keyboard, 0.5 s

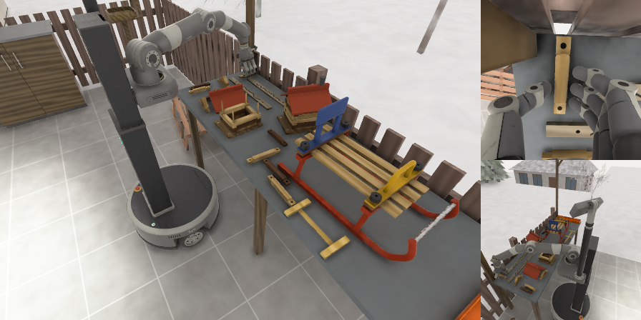R 32 827 1762, 11 99 6, 51 0 -86, 32, tips 0 -28 175, 30 27 178, 0 26 178, -30 27 178. Base. Camera 867, -1 69 72, 100 2 0

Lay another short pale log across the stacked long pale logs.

> f8 z3 middle 0 1 0
